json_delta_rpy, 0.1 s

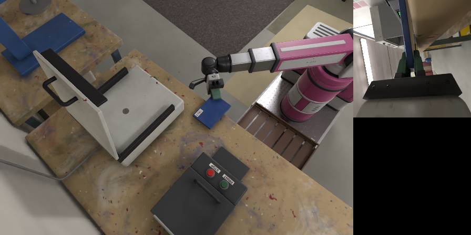R 581 -327 14, 64 77 0, 0 0 -100, 12. Camera 1055 -85 904, -29 -32 -90, -67 74 -5

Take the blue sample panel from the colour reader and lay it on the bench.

{"arm": {"position": {"x": 0.3, "y": 0.0, "z": -1.7}, "grip": 0.00}}
